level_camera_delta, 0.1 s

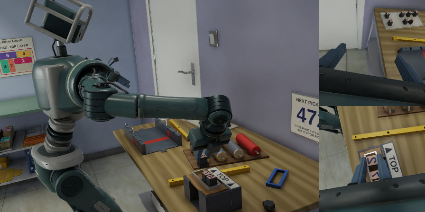R 94 397 823, -17 83 53, 96 0 30, 23. L -220 325 1714, 77 64 8, 10 0 -100, 110. Base. Camera 1353, -3 27 96, 100 10 0

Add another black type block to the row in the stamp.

R498517492499493501477 L500500500 B500500500
